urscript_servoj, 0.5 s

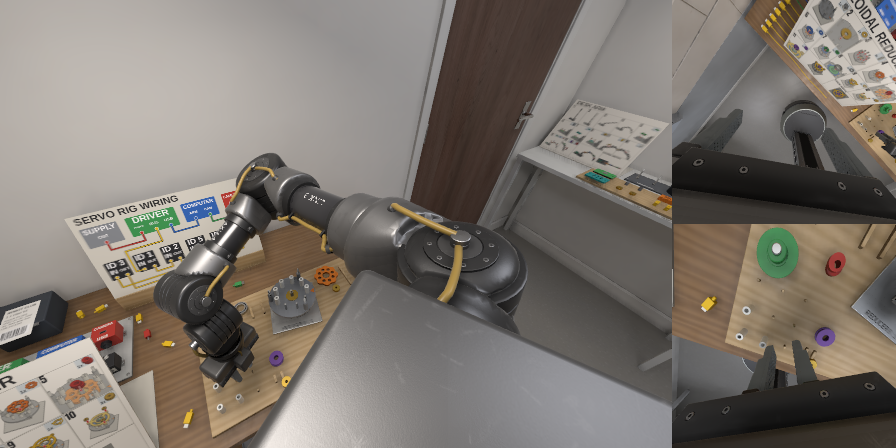R joints 79 24 -111 116 -72 -19 -3, 394 -168 96, 0 0 -100, 7 -100 0, 24. L joints 132 40 -122 96 -84 30 139, 521 359 445, 0 0 -100, 0 -100 0, 110. Torso joints 849. Base. Head -60 42. Camera 92 -73 752, 37 -64 -67, -87 -50 0
servoj([1.3845, 0.4167, -1.9309, 2.0274, -1.2492, -0.3389, -0.0508]) # right
rq_move(200) # right
servoj([2.2979, 0.6943, -2.1350, 1.6796, -1.4606, 0.5277, 2.4281]) # left
rq_move(0) # left
set_torso([0.849])
set_base([0.000, 0.000, 0.0000])
set_head([-1.0467, 0.7318])

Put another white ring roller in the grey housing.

servoj([1.3412, 0.2931, -1.9479, 1.9641, -1.2410, -0.3668, 0.0142]) # right
rq_move(195) # right
servoj([2.2945, 0.6956, -2.1352, 1.6808, -1.4577, 0.5251, 2.4294]) # left
set_torso([0.851])
set_base([0.000, 0.000, -0.0001])
